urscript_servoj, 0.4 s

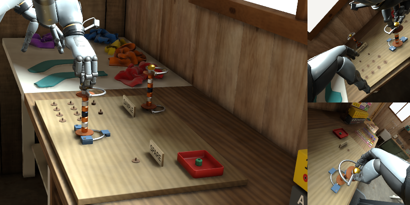R joints 126 15 -108 83 120 -97 159, 519 53 195, -1 0 -100, 12 -99 0, 22, tips 16 27 124, 25 66 125, 6 65 125, -14 42 57. L joints 14 39 16 144 52 -115 23, 441 301 240, -1 0 -100, -99 16 1, 96, tips 17 13 122, 29 -106 123, 6 -107 125, -18 -107 121. Torso joints 671. Base. Camera 116 -1359 630, 39 87 -32, 92 -39 7
servoj([2.1963, 0.2631, -1.8766, 1.4504, 2.0987, -1.6963, 2.7820]) # right
rq_move(198) # right
set_thumb([0.016, 0.027, 0.124]) # right
set_index([0.025, 0.066, 0.125]) # right
set_middle([0.006, 0.065, 0.125]) # right
set_ring([-0.014, 0.042, 0.057]) # right
servoj([0.2451, 0.6830, 0.2808, 2.5070, 0.9026, -2.0092, 0.3994]) # left
rq_move(0) # left
set_thumb([0.017, 0.013, 0.122]) # left
set_index([0.029, -0.106, 0.123]) # left
set_middle([0.006, -0.107, 0.125]) # left
set_ring([-0.018, -0.107, 0.121]) # left
set_torso([0.671])
set_base([0.000, 0.000, 0.0000])

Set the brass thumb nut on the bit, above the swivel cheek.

servoj([2.2383, 0.4607, -1.8796, 1.8208, 1.7513, -1.4367, 2.4260]) # right
rq_move(176) # right
set_thumb([0.016, 0.023, 0.124]) # right
set_index([0.025, 0.070, 0.125]) # right
set_middle([0.006, 0.069, 0.125]) # right
set_ring([-0.013, 0.041, 0.062]) # right
servoj([0.2466, 0.6833, 0.2800, 2.5080, 0.9026, -2.0104, 0.4009]) # left
set_base([0.000, 0.000, -0.0001])
